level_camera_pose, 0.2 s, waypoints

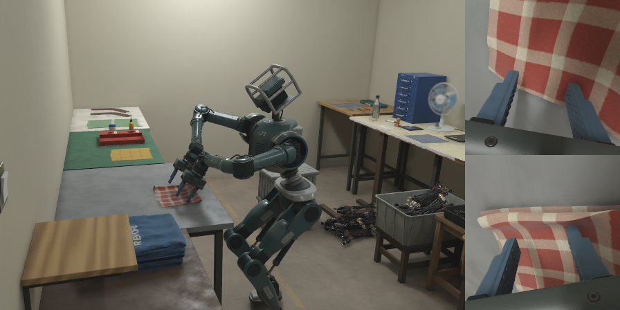R -272 807 2123, -49 85 -17, 81 52 26, 51. L -214 805 1946, -50 85 -16, 81 53 24, 51. Base. Camera 1639, 1 29 96, 100 -2 0
R432702781451585483581552526051 L447701736450585484581553524051 B500500500

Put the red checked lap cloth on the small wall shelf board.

L447702736450585484581553525051 B497500500
